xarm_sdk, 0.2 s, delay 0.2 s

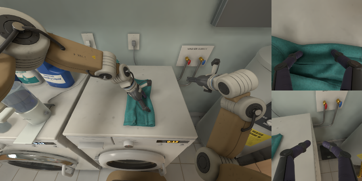R 529 -273 123, 78 -3 -63, -12 -99 -10, 30, tips 0 -24 146, 0 23 147. L 462 -36 17, 9 -51 -86, -98 -19 0, 74, tips 0 45 146, 0 -45 146. Base. Head 3 46. Camera 106 3 478, 69 4 -72, 5 -100 0
right.set_servo_cartesian([529.2, -272.9, 122.7, -171.0, -50.6, -13.8])
right.set_gripper_position(204)
right.move_thumb(0.0, -23.9, 146.2)
right.move_index(0.0, 22.9, 146.6)
left.set_servo_cartesian([462.0, -36.2, 17.1, 179.7, -31.1, -79.2])
left.set_gripper_position(497)
left.move_thumb(0.0, 45.3, 145.9)
left.move_index(0.0, -45.1, 146.4)
base.move(0.0, 0.0, 0.0)
head.move(2.9, 45.8)

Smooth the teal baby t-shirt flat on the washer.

right.set_servo_cartesian([529.4, -272.7, 122.8, -171.0, -50.6, -13.8])
right.set_gripper_position(203)
right.move_thumb(0.0, -23.7, 146.0)
right.move_index(0.0, 22.6, 146.5)
left.set_servo_cartesian([459.1, -20.9, 14.8, 179.7, -30.1, -66.1])
left.set_gripper_position(498)
left.move_thumb(0.0, 46.1, 146.9)
left.move_index(0.0, -44.8, 146.8)
base.move(0.1, -0.2, 0.0)
